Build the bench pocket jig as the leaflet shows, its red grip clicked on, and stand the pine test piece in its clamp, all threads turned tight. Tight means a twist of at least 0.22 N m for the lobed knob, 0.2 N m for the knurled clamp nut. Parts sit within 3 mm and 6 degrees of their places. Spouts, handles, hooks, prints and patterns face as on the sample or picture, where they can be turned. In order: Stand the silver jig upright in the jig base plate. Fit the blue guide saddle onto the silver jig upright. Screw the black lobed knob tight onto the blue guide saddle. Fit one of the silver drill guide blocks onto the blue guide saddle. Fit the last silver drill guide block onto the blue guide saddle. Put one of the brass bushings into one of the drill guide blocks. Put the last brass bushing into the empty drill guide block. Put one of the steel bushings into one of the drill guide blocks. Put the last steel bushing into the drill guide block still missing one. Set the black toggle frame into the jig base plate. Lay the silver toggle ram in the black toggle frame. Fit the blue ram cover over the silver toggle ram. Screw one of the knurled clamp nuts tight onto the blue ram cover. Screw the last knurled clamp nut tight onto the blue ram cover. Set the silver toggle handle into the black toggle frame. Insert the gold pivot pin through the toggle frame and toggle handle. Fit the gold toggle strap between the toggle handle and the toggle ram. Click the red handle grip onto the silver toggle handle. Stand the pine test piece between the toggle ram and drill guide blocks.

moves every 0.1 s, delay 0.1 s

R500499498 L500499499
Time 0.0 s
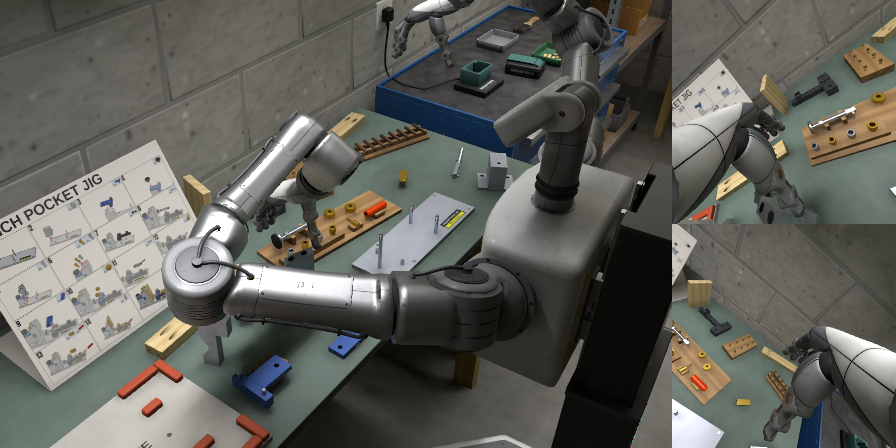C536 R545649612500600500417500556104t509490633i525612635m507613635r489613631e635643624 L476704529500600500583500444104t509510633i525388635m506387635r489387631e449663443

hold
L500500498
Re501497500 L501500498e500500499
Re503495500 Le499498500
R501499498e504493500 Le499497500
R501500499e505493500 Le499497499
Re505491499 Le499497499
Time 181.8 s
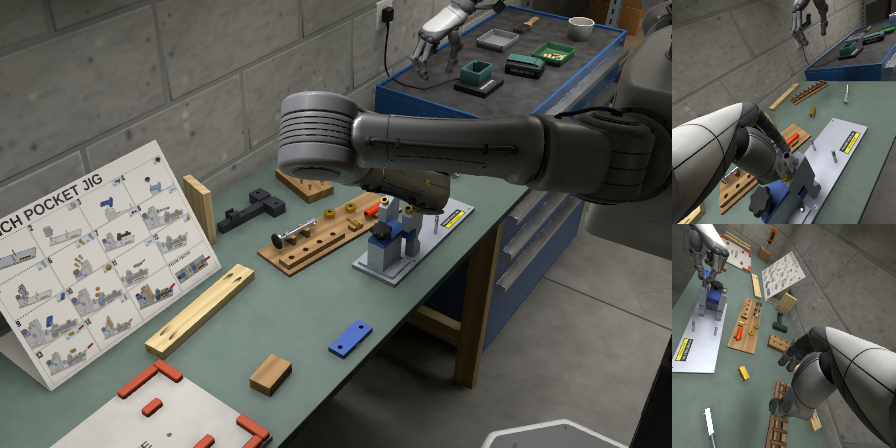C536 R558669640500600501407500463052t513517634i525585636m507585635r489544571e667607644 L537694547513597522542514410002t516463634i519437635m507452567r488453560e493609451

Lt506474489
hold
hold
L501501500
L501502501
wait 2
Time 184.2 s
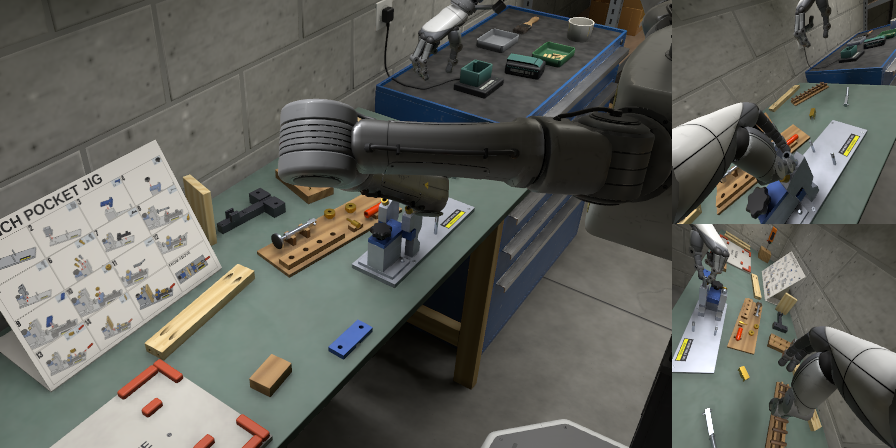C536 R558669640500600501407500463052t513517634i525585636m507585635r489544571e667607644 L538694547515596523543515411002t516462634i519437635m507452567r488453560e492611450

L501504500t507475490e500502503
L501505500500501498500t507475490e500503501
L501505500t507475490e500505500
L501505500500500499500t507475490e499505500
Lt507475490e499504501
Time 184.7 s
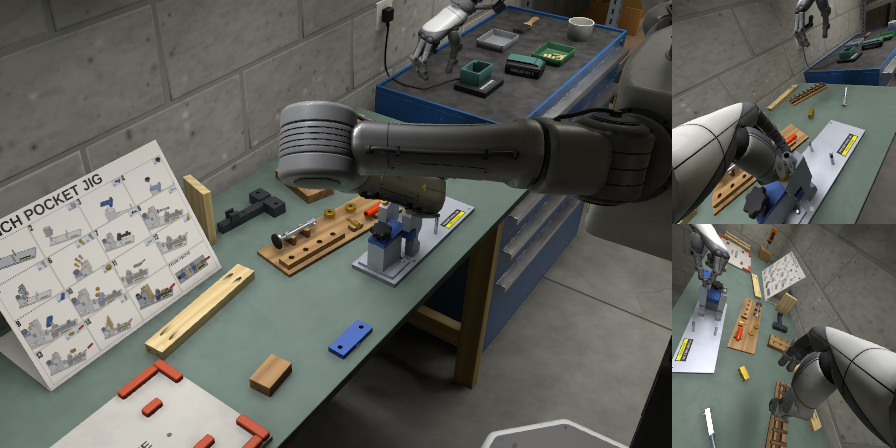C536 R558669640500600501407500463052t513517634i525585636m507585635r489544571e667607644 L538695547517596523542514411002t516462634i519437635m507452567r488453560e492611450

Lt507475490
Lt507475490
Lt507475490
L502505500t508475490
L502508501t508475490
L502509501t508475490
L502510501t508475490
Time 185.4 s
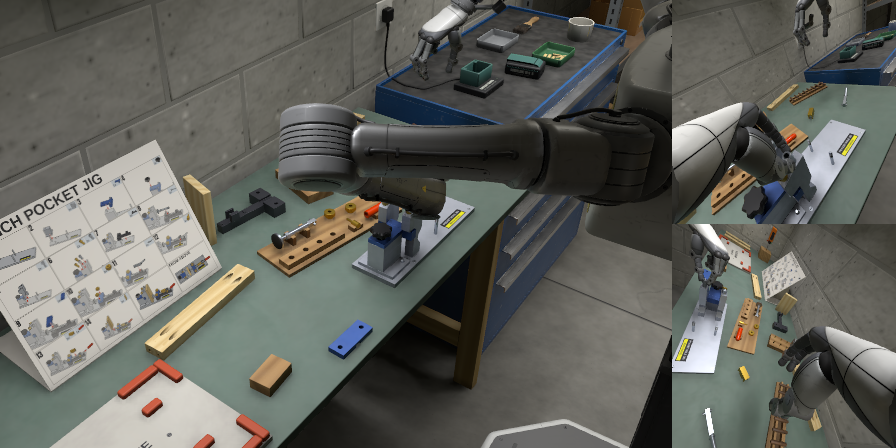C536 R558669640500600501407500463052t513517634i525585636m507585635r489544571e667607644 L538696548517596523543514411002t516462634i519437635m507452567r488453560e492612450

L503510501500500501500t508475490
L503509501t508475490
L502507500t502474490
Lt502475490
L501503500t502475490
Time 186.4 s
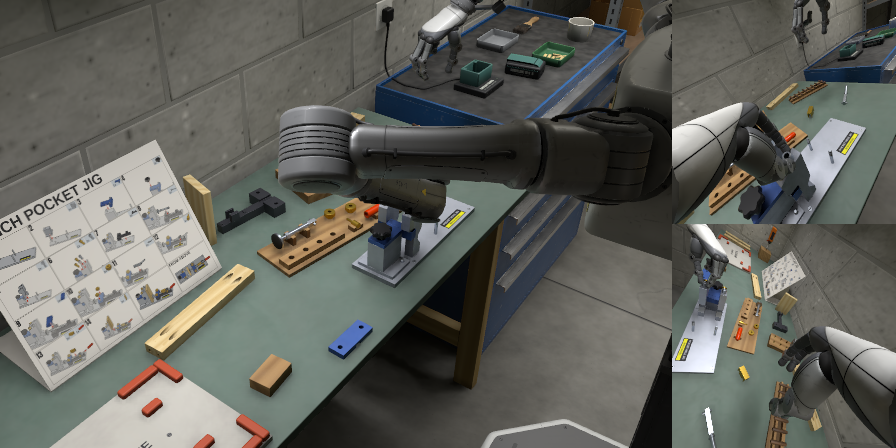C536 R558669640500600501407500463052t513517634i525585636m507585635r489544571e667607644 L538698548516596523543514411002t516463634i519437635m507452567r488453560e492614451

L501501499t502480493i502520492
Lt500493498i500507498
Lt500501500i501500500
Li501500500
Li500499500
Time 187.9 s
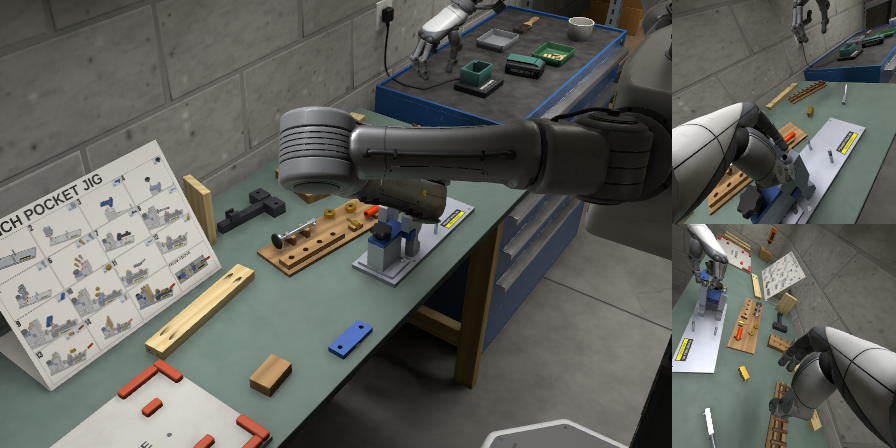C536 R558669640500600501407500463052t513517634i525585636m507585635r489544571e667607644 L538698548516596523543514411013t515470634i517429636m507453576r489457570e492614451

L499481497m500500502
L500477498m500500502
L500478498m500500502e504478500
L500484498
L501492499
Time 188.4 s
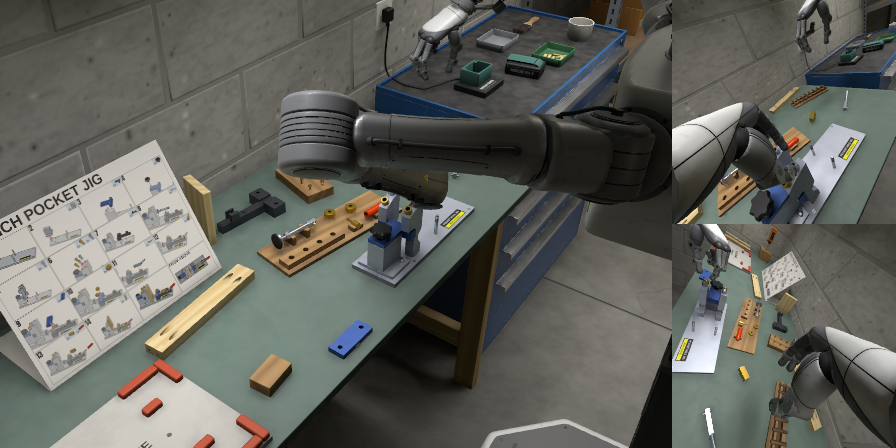C536 R558669640500600501407500463052t513517634i525585636m507585635r489544571e667607644 L537689547516596523543515411013t515470634i517428636m506453579r489457571e493606449

L501497499
hold
hold
B501499500
B507494500
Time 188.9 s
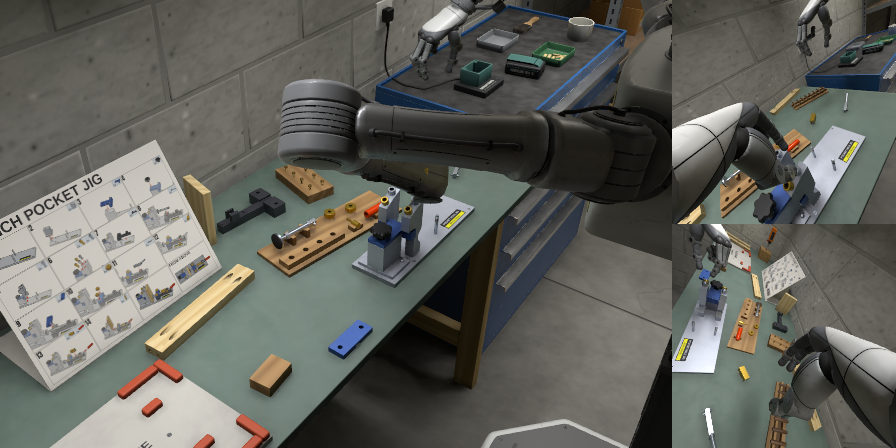C536 R558669640500600501407500463052t513517634i525585636m507585635r489544571e667607644 L538687547516596523543514411013t515470634i517428636m506453580r489457571e493603449

B518484500
B529473500
B536467500
B536467499
B531472499
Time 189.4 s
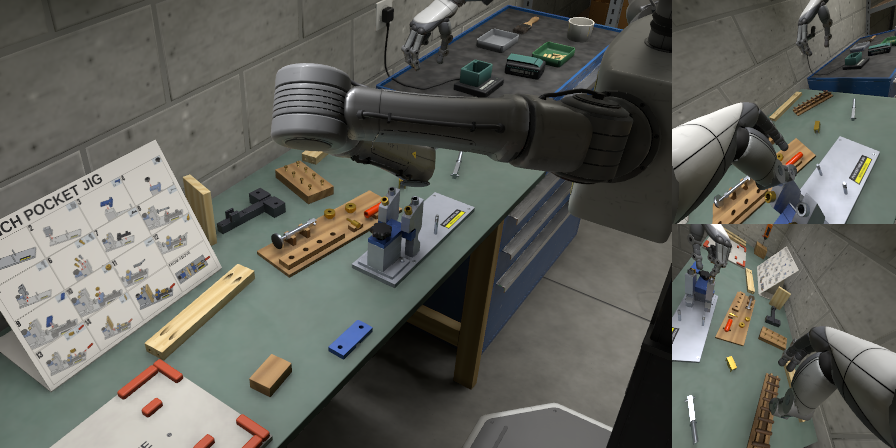C536 R553669657500600501407500463052t513517634i525585636m507585635r489544571e663607658 L533687564516596523543514411013t515470634i517428636m506453580r489457571e490603463

B520481500
B508492500
hold
hold
hold
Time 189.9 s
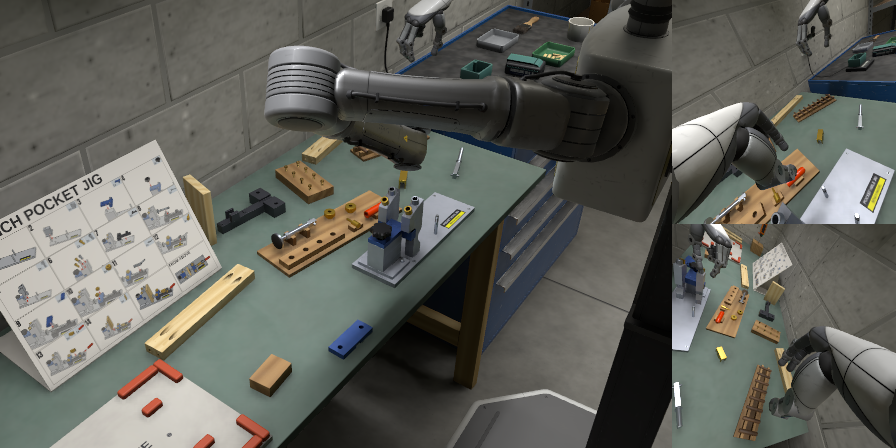C536 R552668665500600501407500463052t513517634i525585636m507585635r489544571e662607670 L532686572516596524542515411013t515470634i517428636m506453580r489457571e487603474

hold
hold
hold
hold
hold
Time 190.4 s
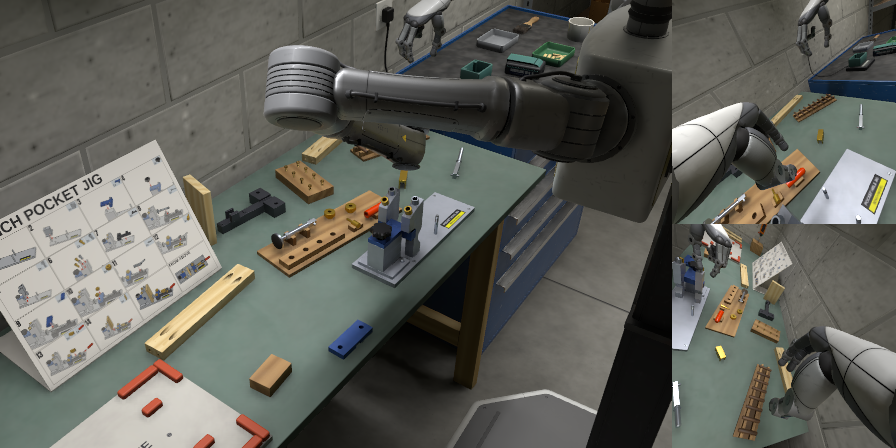C536 R552669667500600500407500463052t513517634i525585636m507585635r489544571e661607670 L531687574516596523542514411013t515470634i517428636m506453580r489457571e487603475

hold
hold
Lt500502501i500497501m500500502
Lt498512502i500485502m499498516
Lt496526502i503473502m499483540
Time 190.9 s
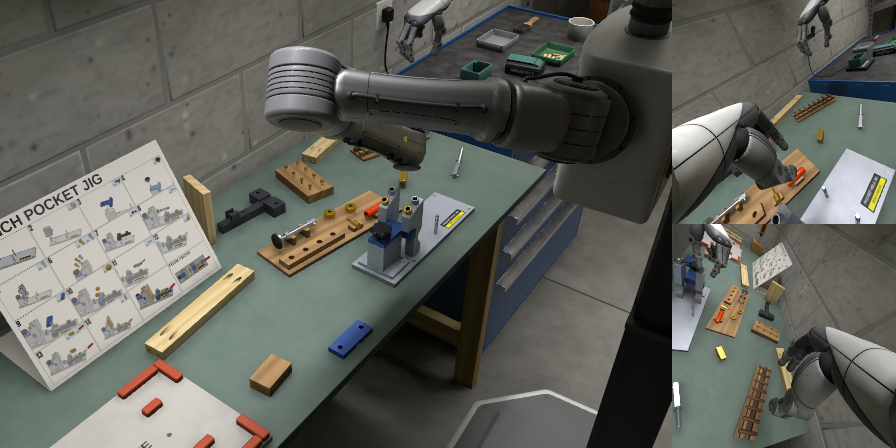C536 R552669666500600501407500463052t513517634i525585636m507585635r489544571e661607670 L531687574516596523543514411016t515472635i517426637m506453582r489457571e487603475

Lt495533499i507467499m499449550
Lt496527497i506476497m501445535
Li506487497m501454512
Lm501478501
hold
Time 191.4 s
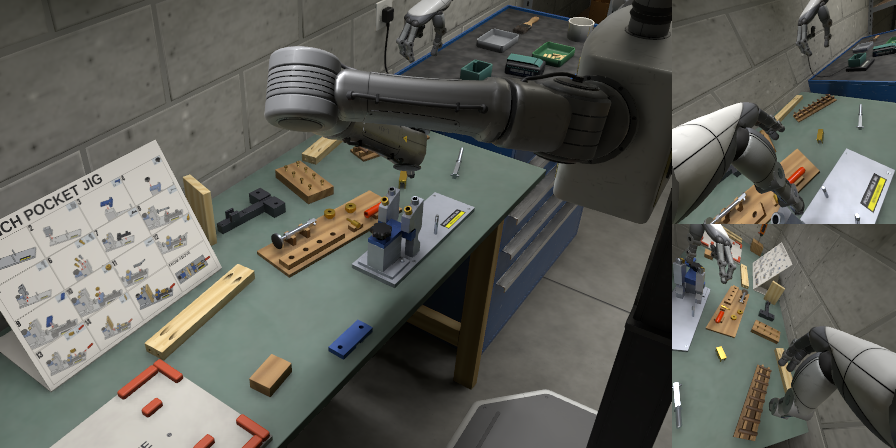C536 R552669666500600501407500463052t513517634i525585636m507585635r489544571e661607670 L531687573516596523542514411102t509509633i525388635m506393635r489457571e487603475

Lt500499500i500501500m501501500
L494500500500499500500t501495501i500504501m500506500
L484502502499498500500t501492501i500507501m500510500
L470504505497497501500t502490500i500509500m500510500
L457507508496495502500t502490500i500510500m500511500e501488502
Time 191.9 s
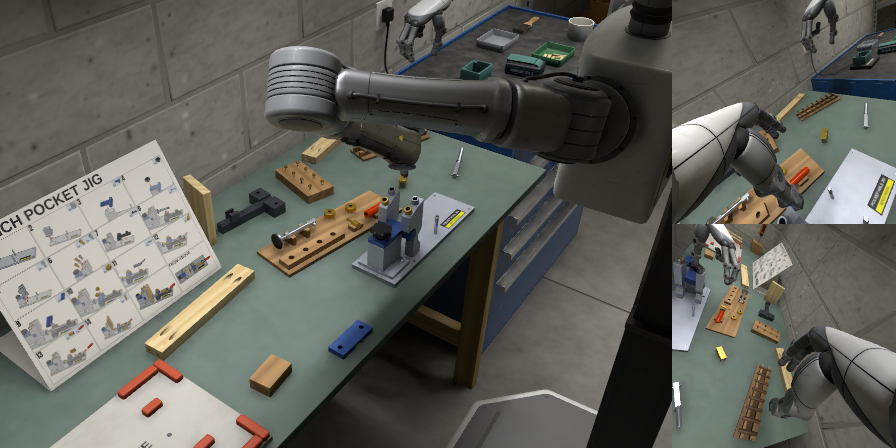C536 R552669666500600501407500463052t513517634i525585636m507585635r489544571e661607670 L527688574516596522544513411092t510503634i526394636m507396635r489457571e487603474

L448508510495494502500t501491500i500510500m500511500e502487507
L446508510495494502500t501491500i500510500m500511500e502489509
L446508510495494502500t502490500i500510500m500510500e502491513
L446509510496493503500t502490500i500510500m500510500e501494516
L447511510496493503500t502490500i500510500m500511500e501496521
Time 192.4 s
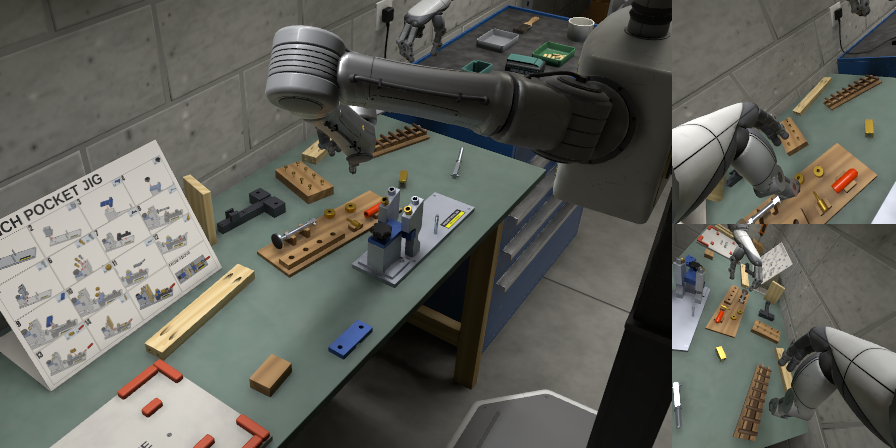C536 R552669666500600501407500463052t513517634i525585636m507585635r489544571e661607670 L499693580512598515553507415059t512487634i526411636m507413635r489457571e488597477

L447513510496493503500t502491500i500510500m500505500e501499524
L448517510495494503500t501492500i500506500m500505500e500506525
L450520509495494503500t500497500i500506500m500503500e500511528
L452526508496493503500t500497500e501515532
L455530508496493504500t500496499i500504499m500503499e501523534
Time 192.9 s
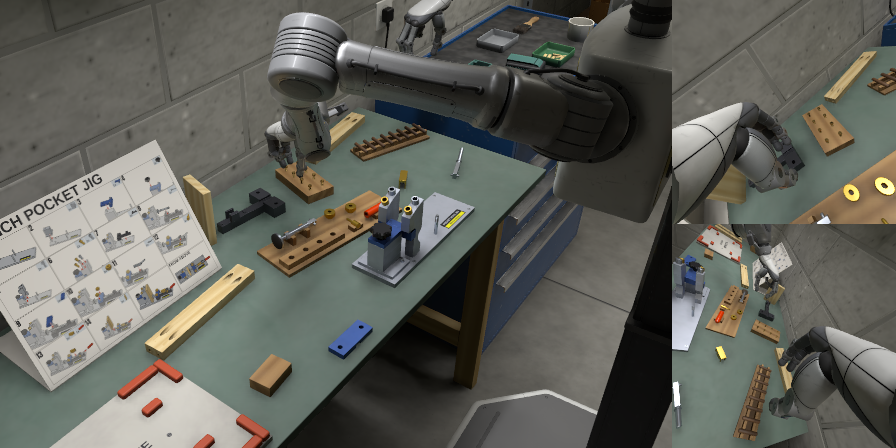C536 R552669666500600501407500463052t513517634i525585636m507585635r489544571e662607670 L471702585506600507562502421037t514476634i526423636m507423635r489457571e489597489

L458533508496493504500t500501500i500501500m500501500e501530531
L462534507496494504500t500500501i500499500e500539524
L470530505497495503500t500500501i500499500e500540519
L480522503498496503500t500499500e501531513
L490512501
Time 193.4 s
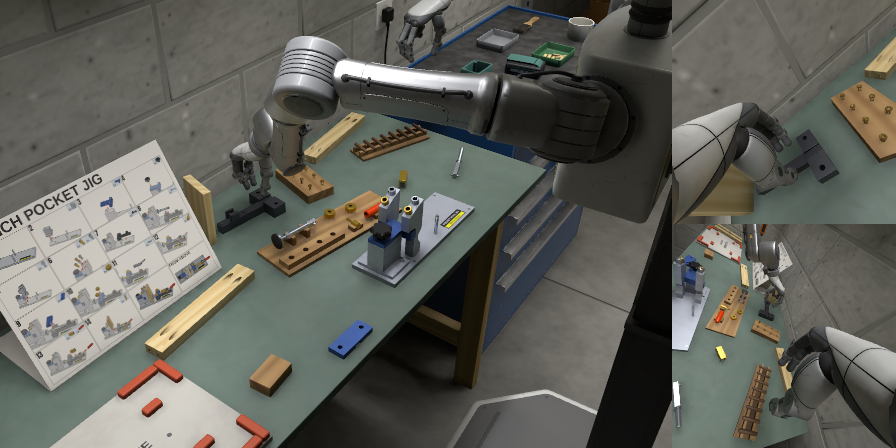C536 R552669666500600501407500463052t513517634i525585636m507585635r489544571e662607670 L451718589502600501570499428034t514475635i526424635m507425635r489457571e489611502

L497505498
hold
hold
L501500499
hold
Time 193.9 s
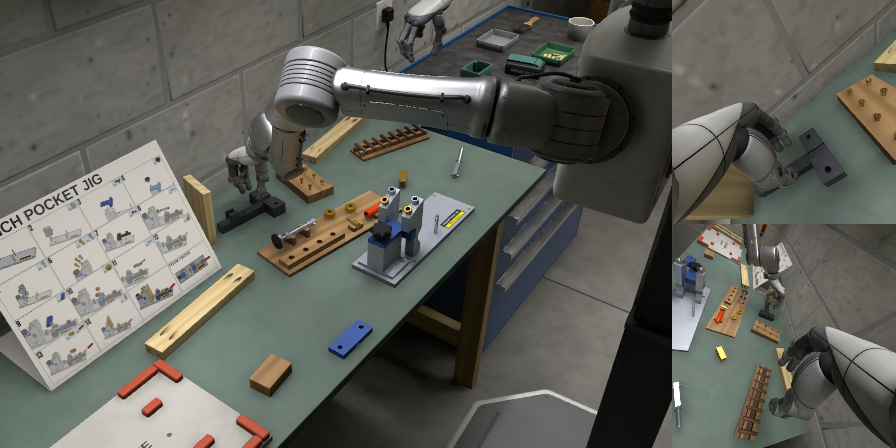C536 R552669666500600501407500463052t513517634i525585636m507585635r489544571e662607670 L449720589500600500570500429034t514475634i526425635m507425635r489457571e489615503

L501502499
L501508499499499500500
L501514500
L501519499
L501520499
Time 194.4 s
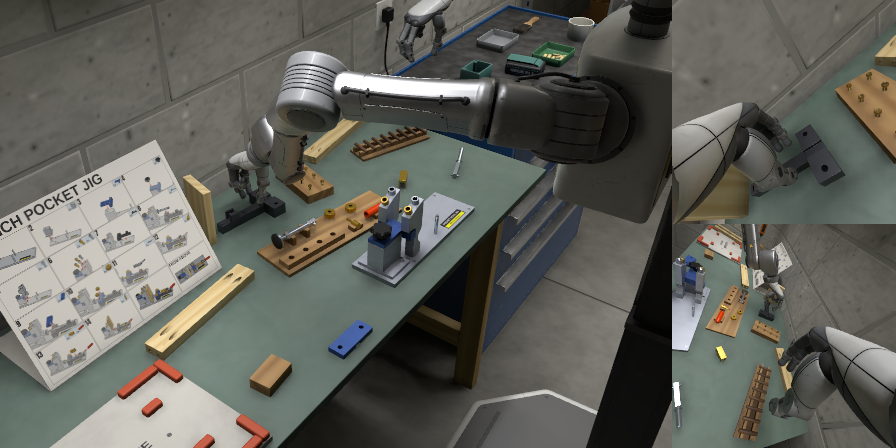C536 R552669666500600501407500463052t513517634i525585636m507585635r489544571e662607670 L449725590500600499571499430034t514475634i526425635m507425635r489457571e489618505

L501519498
L501514498
L501507498
hold
hold
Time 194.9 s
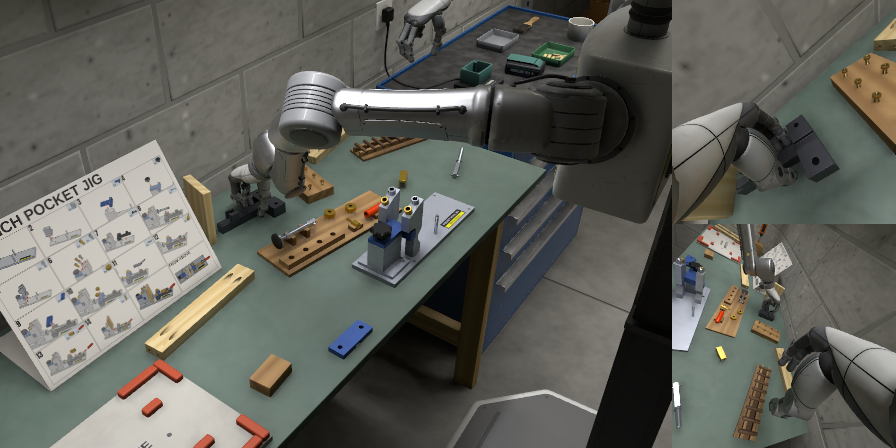C536 R552669666500600501407500463052t513517634i525585636m507585635r489544571e662607670 L450732590500600499571499430034t514475634i526425635m507425635r489457571e490626505

hold
Lt500497500i500502500m500503500
Lt501495500i500505500m500505500
Lt501495500m500505500
Lt501495500i500505500m500505500
Lt501496500i500505500m500505500
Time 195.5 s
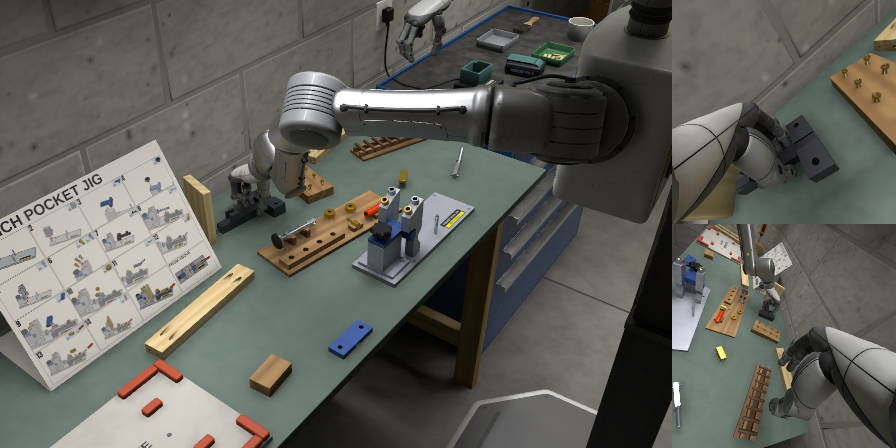C536 R552669666500600501407500463052t513517634i525585636m507585635r489544571e662607670 L450732590500600499571500430024t515470634i526429635m507430635r489457571e490627505

Lt501496500i500505500m500505500
Lt501496500i500505500m500503500
Lt500498499i500501499m500502499
Lt501489496i499505498m500506497r500500498
Lt502479493i498510496m500510495r500500497
L500497499t502475491i498512496m499512494r500500497
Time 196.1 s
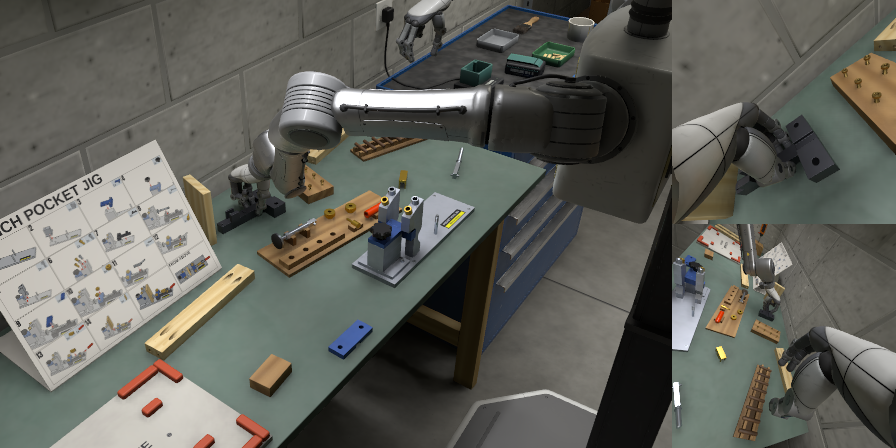C536 R552669666500600501407500463052t513517634i525585636m507585635r489544571e662607670 L450732590500600499571500430017t516466634i526433635m507433636r489457571e490627505

L500491499t502476492r500500497
L500484499t502477491i498512496m499512495r500500497
L501481498t502477491r500500497e500484503
L501481498t502477491r500499497e501483504
L501487498t502477492r500499497e501489505
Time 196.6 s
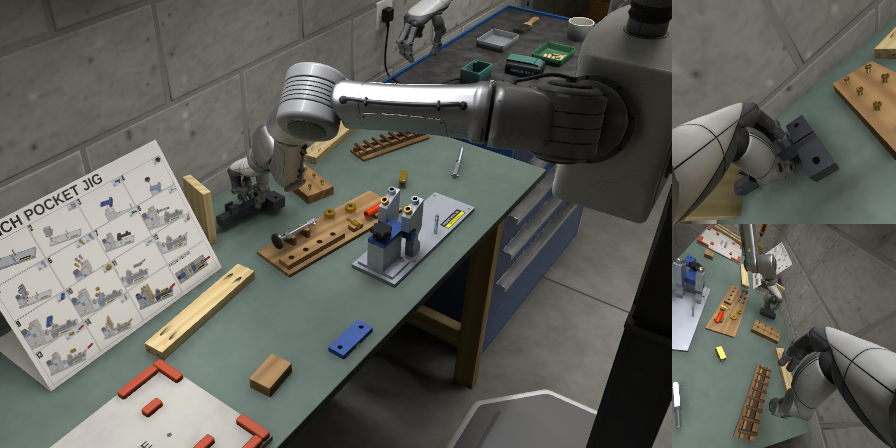C536 R552669666500600501407500463052t513517634i525585636m507585635r489544571e662607670 L449727590500600499571500430015t516464634i526434635m507434635r489456565e489622505

Lt502477492i498513496r500499497
Lt502477492
Lt502477492r500499498
Lt502477491
Lt502477491r500498499
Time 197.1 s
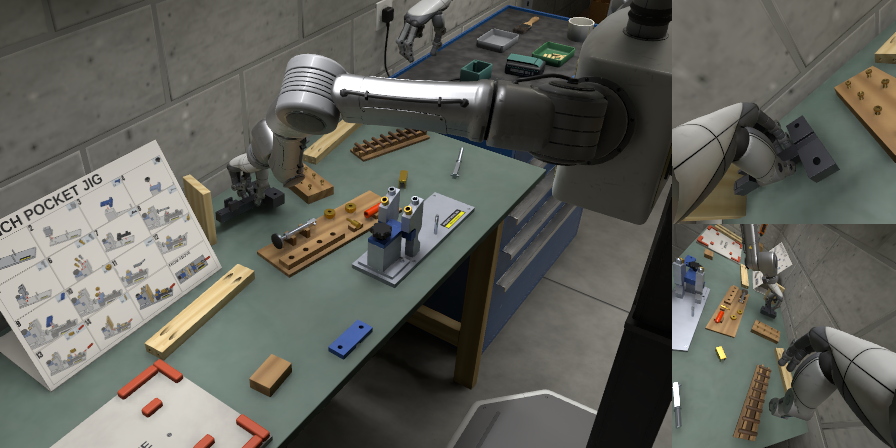C536 R552669666500600501407500463052t513517634i525585636m507585635r489544571e662607670 L449725590500600499571500430015t516465634i526434635m507434635r489455561e489619505

L502498499t502476491
Lt502477491
L501498499t501477491
Lt501477491
Lt501477491
Lt501477491
L505495498500504500500t501477491
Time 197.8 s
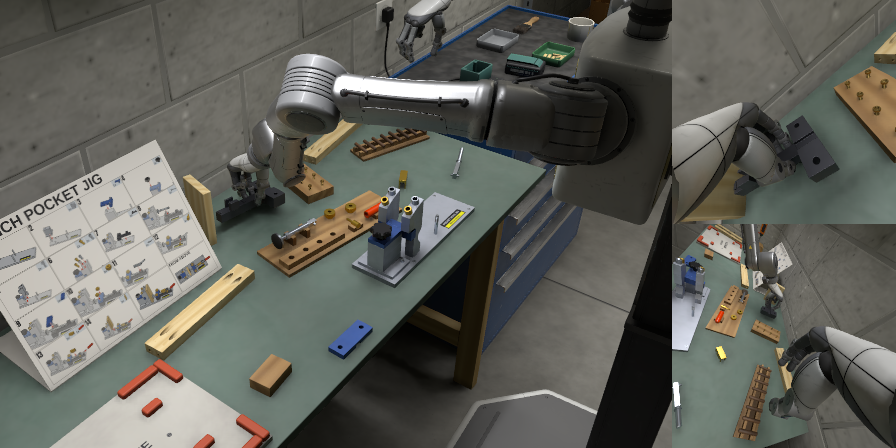C536 R552669666500600501407500463052t513517634i525585636m507585635r489544571e662607670 L450725590500600499571500430015t516465634i526434635m507434635r489453560e490619505

L510492497500509500500t501477492
L519487496500517500500t501477492
L527483495500524500500t501477492
L534479495500530499500t501477491
L538477494500533499500t501477491
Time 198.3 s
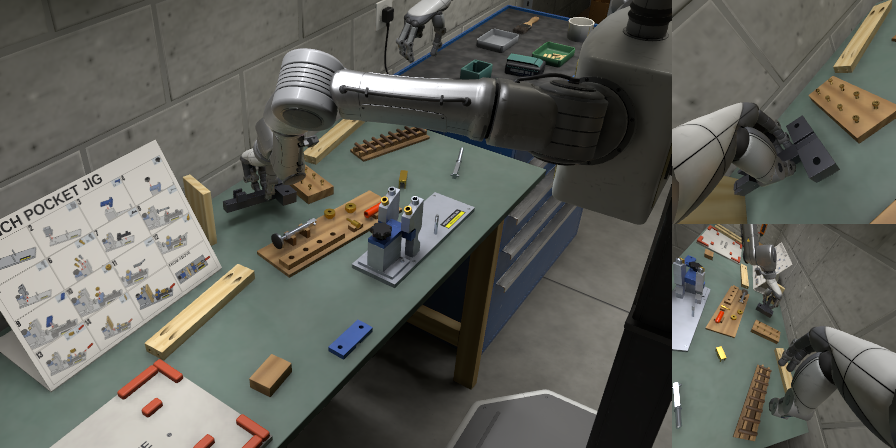C536 R552669666500600500407500463052t513517634i525585636m507585635r489544571e662607670 L458720589499600499549500413015t516465634i526434635m507434635r489453560e488615500

L539478494500534499500t501477491
L540480493499535499500t501477491
L540482494499535499500t501477491
L541483494499535499500t501477491
L541486494499535498500t501477491
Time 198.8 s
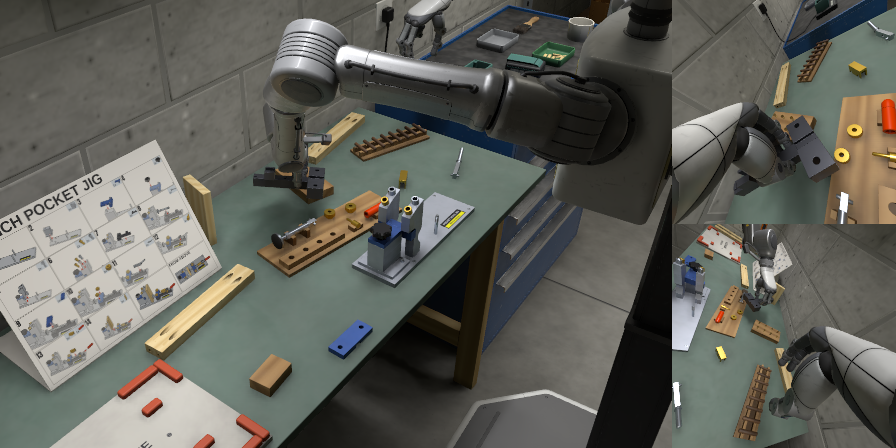C536 R552669666500600501407500463052t513517634i525585636m507585635r489544571e662607670 L479710587498600499489499401015t516465634i526434635m507434635r489453560e489603498

L541488493499534498500t501477491e505490516
L542490493499534499500t501477491e505494518
L543492494499535499500t501477491e506496520
L544494494498535498500t501477491e505503519
L544494494498535498500t501477491e504508519
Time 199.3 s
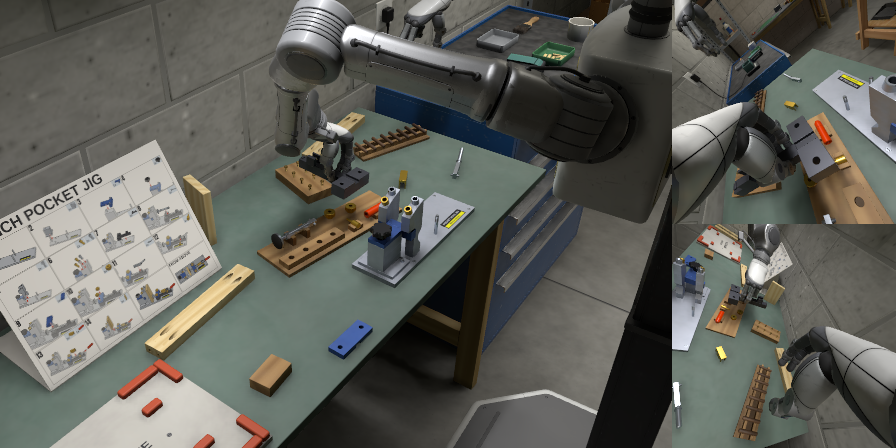C536 R552669666500600501407500463052t513517634i525585636m507585635r489544571e662607670 L500706584498600499433498426015t516465634i526434635m507434635r489453560e492597504

L543497493498534499500t500477492e503513518
L543498494499534499500t500477491e505513522
L543500494499535498500t500477491e509509528
L544502494498535498500t500477491e514504535
L544504494498534499500t500477491
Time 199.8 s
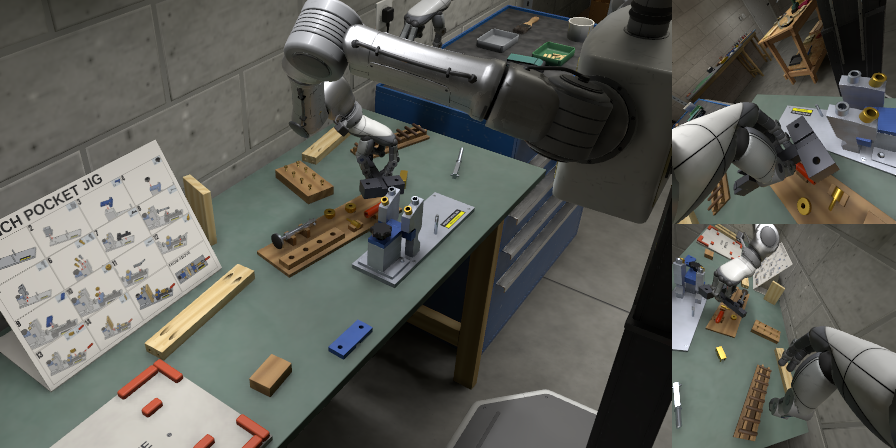C536 R552669666500600501407500463052t513517634i525585636m507585635r489544571e662607670 L522705582499600498402498480015t516465634i526434635m507434635r489453560e494600514

L544506494499534499500t500477491
L543507494499534499500t500477492
L541508494498533499500t500477492
L536508495498530499500t500477491
L530507495499525499500t500477491
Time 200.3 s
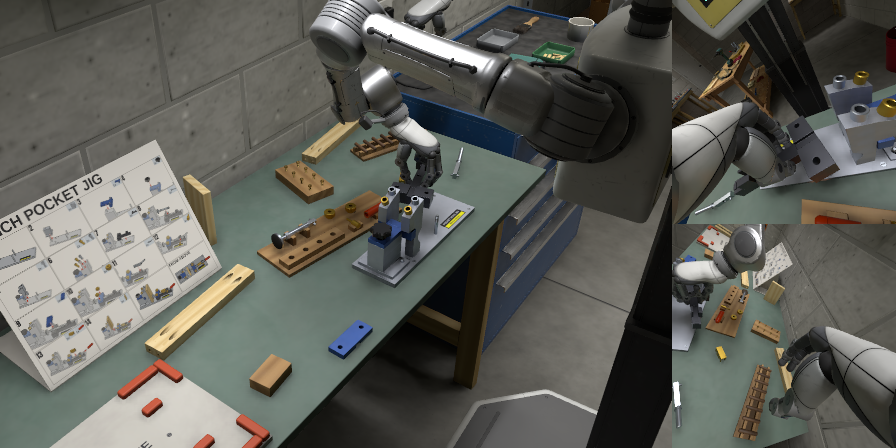C536 R552669666500600501407500463052t513517634i525585636m507585635r489544571e662607670 L544710580498600497408500540015t516465634i526434635m507434635r489453560e504602533

L522507496499518499500t500477491
L516508496499512499500t500477491
L509507497500507499500t500477491
Lt500477491
Lt500477492
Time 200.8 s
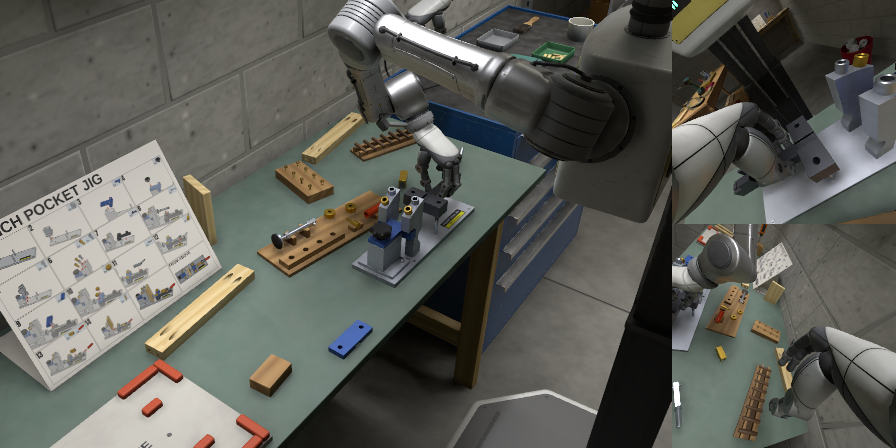C536 R552669666500600501407500463052t513517634i525585636m507585635r489544571e661607670 L553715579499600496421501562015t516465634i526434635m507434635r489453560e511606543

Lt500477492
Lt500477491
Lt500477491
Lt500477491
L500498499t500477491
Lt499477491
Lt499477491
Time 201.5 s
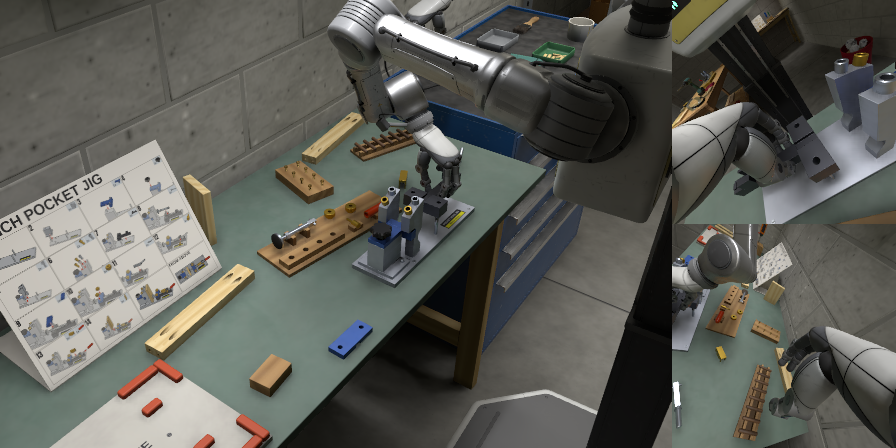C536 R552669666500600501407500463052t513517634i525585636m507585635r489544571e662607670 L553715579499600496421501561015t516465634i526434635m507434635r489453560e511606543

Lt499477492
Lt499477492
L500499498500500501500t499477491
L500501498t499477491
L500502498499499500500t499477491
L500503499t499477491
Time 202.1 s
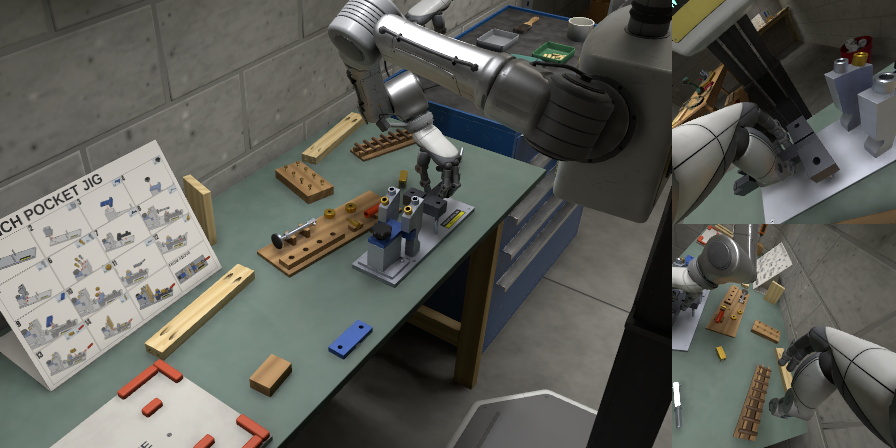C536 R552669666500600501407500463052t513517634i525585636m507585635r489544571e661607670 L553715579498600496421501561015t516465634i525434635m507434635r489453560e511606543

L500504499500500500500t499477491
L501504498t499477491
L501503498t499477492
Lt499477492
Lt499477491
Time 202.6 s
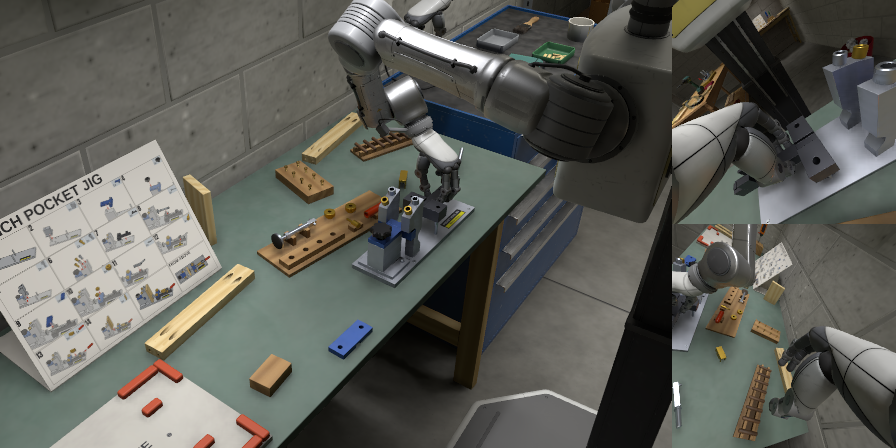C536 R552669666500600501407500463052t513517634i525585636m507585635r489544571e661607670 L553718579498600495421502561015t516465634i526434635m507434635r489453560e512609544

Lt499477491
Lt499477491
L500499499t499477491
L500503499t499477491
L500507498t499477492
L501510498t499477492
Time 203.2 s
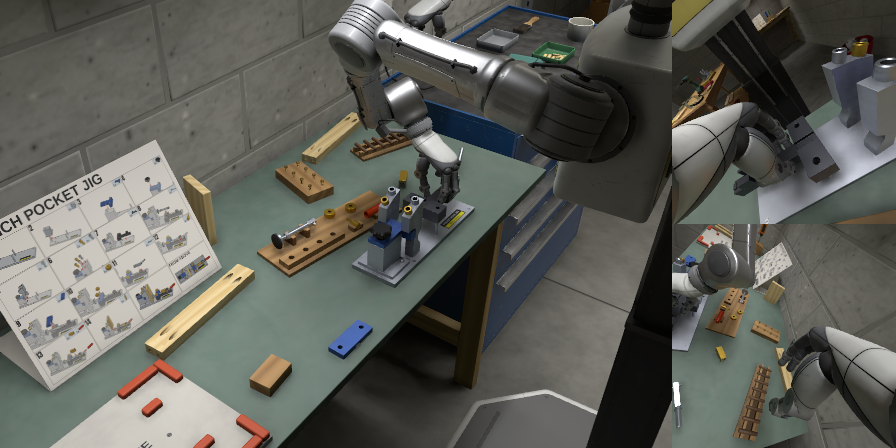C536 R552669666500600501407500463052t513517634i525585636m507585635r489544571e661607670 L553719579498600495421502561015t516465634i525434635m507434635r489453560e512610544

L501510498t499477492m500511496
L501510498t499477491e498515499
L500509499t498477491e497517498
L500510498t498477491i498512495m499511495e498517498
L501509498501500501500t498477492e498516498
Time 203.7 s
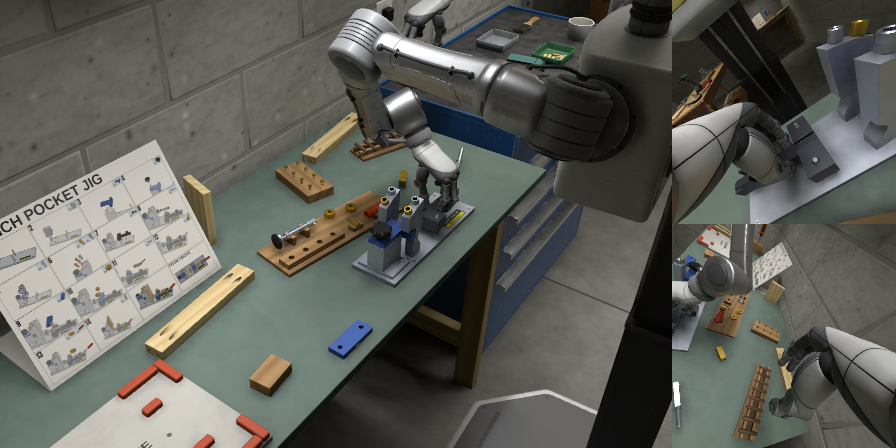C536 R552669666500600501407500463052t513517634i525585636m507585635r489544571e661607670 L553725579498600495421502561015t516465634i526434635m508434636r489453560e511616544

L501507498t498477492e498515498
L500504499t498477492e499512499
L500502498500500500500t498477492e500510501
L500499499t498477491e500504500
Lt498477491e502501503
